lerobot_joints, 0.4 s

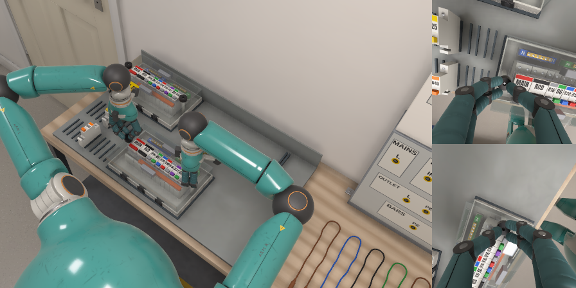R joints 127 27 -67 96 101 -98 -113, 397 92 111, 0 0 -100, -86 -51 0, 5, tips 0 -12 146, 12 10 147, -12 10 145. L joints 72 109 -26 126 -67 93 -29, 379 343 110, -1 -1 -100, 26 -97 1, 5, tips 0 12 146, 12 -10 146, -12 -9 146. Torso joints 355. Base. Camera -75 -328 1126, 48 35 -80, 65 -76 6
{"right_j1.pos": 127.5, "right_j2.pos": 27.4, "right_j3.pos": -67.0, "right_j4.pos": 96.2, "right_j5.pos": 100.6, "right_j6.pos": -98.3, "right_j7.pos": -112.8, "right_grip.pos": 4, "right_thumb_x.pos": 0.0, "right_thumb_y.pos": -11.9, "right_thumb_z.pos": 145.6, "right_index_x.pos": 11.5, "right_index_y.pos": 10.5, "right_index_z.pos": 147.1, "right_middle_x.pos": -11.5, "right_middle_y.pos": 10.2, "right_middle_z.pos": 145.4, "left_j1.pos": 71.5, "left_j2.pos": 108.6, "left_j3.pos": -26.2, "left_j4.pos": 125.5, "left_j5.pos": -67.2, "left_j6.pos": 92.8, "left_j7.pos": -29.1, "left_grip.pos": 4, "left_thumb_x.pos": 0.0, "left_thumb_y.pos": 12.2, "left_thumb_z.pos": 145.8, "left_index_x.pos": 11.5, "left_index_y.pos": -10.2, "left_index_z.pos": 146.0, "left_middle_x.pos": -11.5, "left_middle_y.pos": -9.3, "left_middle_z.pos": 146.1, "t1.pos": 354.9, "forward.pos": 0.0, "left.pos": 0.0, "turn_left.pos": 0.0}

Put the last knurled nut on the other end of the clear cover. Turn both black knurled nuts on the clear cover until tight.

{"right_j1.pos": 129.2, "right_j2.pos": 27.9, "right_j3.pos": -70.3, "right_j4.pos": 95.6, "right_j5.pos": 102.6, "right_j6.pos": -95.3, "right_j7.pos": -59.4, "right_grip.pos": 3, "right_thumb_x.pos": 0.0, "right_thumb_y.pos": -10.5, "right_thumb_z.pos": 145.1, "right_index_x.pos": 11.5, "right_index_y.pos": 10.8, "right_index_z.pos": 147.4, "right_middle_x.pos": -11.5, "right_middle_y.pos": 9.3, "right_middle_z.pos": 147.5, "left_j1.pos": 69.6, "left_j2.pos": 108.1, "left_j3.pos": -25.4, "left_j4.pos": 125.7, "left_j5.pos": -68.1, "left_j6.pos": 91.9, "left_j7.pos": -82.3, "left_grip.pos": 2, "left_thumb_x.pos": 0.0, "left_thumb_y.pos": 8.4, "left_thumb_z.pos": 144.0, "left_index_x.pos": 11.5, "left_index_y.pos": -10.8, "left_index_z.pos": 148.0, "left_middle_x.pos": -11.5, "left_middle_y.pos": -11.6, "left_middle_z.pos": 148.1, "t1.pos": 354.4, "forward.pos": -0.1, "left.pos": 0.0, "turn_left.pos": 0.0}
